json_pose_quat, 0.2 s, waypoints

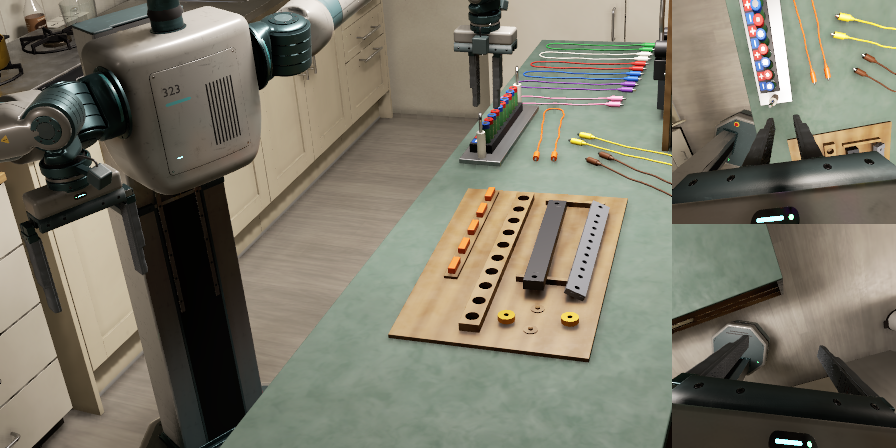R 456 -392 268, 0 0 -100, 0 -100 0, 128. L 232 645 166, -2 -1 -100, 89 46 -2, 35. Base. Camera 1668 -799 960, -73 50 -47, 61 78 -11
{"right": {"position": [0.456, -0.392, 0.268], "rotation": [0.000, -1.000, 0.000, 0.001], "gripper": 0.128}, "left": {"position": [0.232, 0.645, 0.166], "rotation": [0.004, -0.521, -0.854, 0.010], "gripper": 0.035}, "base": [0.000, 0.000, 0.000]}

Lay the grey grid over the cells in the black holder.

{"left": {"position": [0.298, 0.620, 0.166], "rotation": [0.021, -0.517, -0.855, 0.034], "gripper": 0.036}, "base": [-0.001, 0.000, 0.000]}
